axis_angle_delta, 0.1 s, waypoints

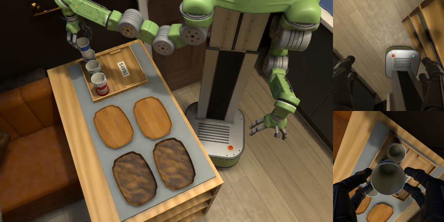R 23 -782 1045, 0 1 -100, -92 38 0, 62, tips 19 -39 146, 18 39 146, -18 38 146, -18 -40 146. L 336 193 897, 0 0 -100, 0 -100 0, 126, tips 18 74 147, 18 -74 147, -18 -74 147, -18 74 147. Base. Camera 978 -161 2048, -51 -10 -85, -16 99 -2

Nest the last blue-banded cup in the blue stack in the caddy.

right position: -3.8 -1.6 -2.0; rotation: -0.96 0.18 -0.20 0.7; gripper: 5.9; thumb: 0.0 0.1 0.0; index: 0.0 -0.1 0.1; middle: 0.0 -0.1 0.0; ring: 0.0 0.2 0.0
left position: 0.1 0.1 0.0
base: -0.1 0.0 0.0
